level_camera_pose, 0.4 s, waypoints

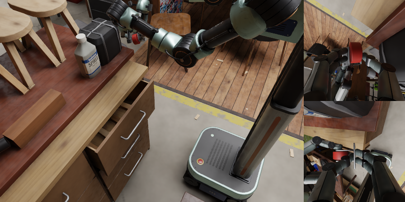R -88 648 1004, -22 84 -50, 33 55 77, 0, tips 0 -7 144, 12 8 146, -12 7 146. L -101 648 952, 19 84 50, -98 18 7, 32, tips 0 25 145, 12 -24 147, -12 -24 147. Camera 1096, -3 77 64, 100 4 0
R478662501478584450533555577000t500500500i500500500m500500500 L475662488519584550402518507032t500500500i500500500m500500500

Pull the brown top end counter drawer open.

R478662501478583450533555576000t500529480i500475486m500476486 L472657479515584552402520497055t500512500i500488500m500489500
